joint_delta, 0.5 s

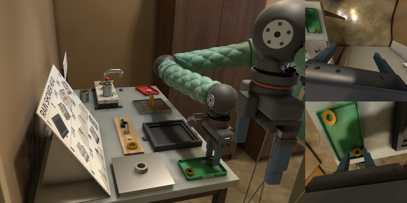R joints 78 13 -88 119 78 -95 -85, 505 168 29, 0 -1 -100, 17 -98 0, 37. L joints 96 82 -79 125 -80 104 -136, 560 469 252, 0 0 -100, 0 100 0, 110. Torso joints 623. Base. Camera 784 811 493, -10 -92 -38, -99 9 5

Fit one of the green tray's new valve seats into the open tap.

R499488499491499500503500 B500500500
